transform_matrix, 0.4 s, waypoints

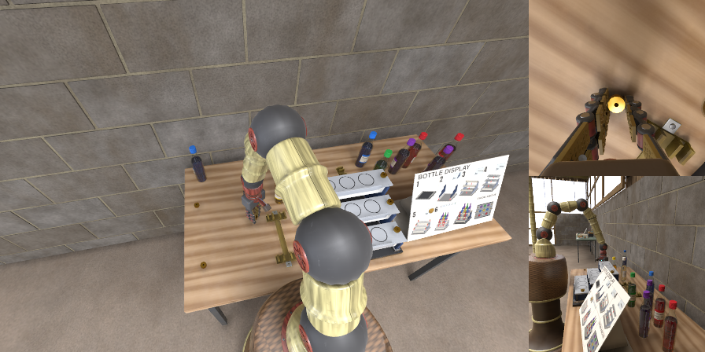R 539 -82 763, 0 0 -100, 27 -96 0, 22. Base. Camera 45 152 1716, 55 -32 -77, -50 -87 0
matrix: 0.963 0.269 0.003 0.539 0.269 -0.963 -0.002 -0.082 0.003 0.003 -1.000 0.763; gripper: 0.022
base: 0.000 0.000 0.000

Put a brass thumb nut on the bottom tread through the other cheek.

matrix: 0.899 0.438 0.005 0.499 0.438 -0.899 0.000 -0.098 0.004 0.003 -1.000 0.806; gripper: 0.012
